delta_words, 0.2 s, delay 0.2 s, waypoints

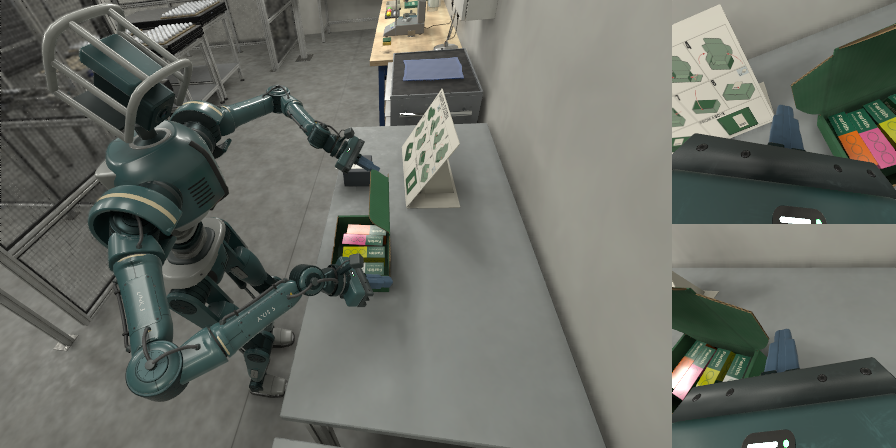R 48 650 457, 82 50 26, 31 0 -95, 0. L 59 615 872, 81 52 -25, -49 39 -78, 0. Base. Camera 1701, -8 69 72, 99 11 0

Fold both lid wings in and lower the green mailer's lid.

R left 1 open 1 L right 13 down 21 away 5 tipnear 12 ccw 3 tipleft 4 B500500500
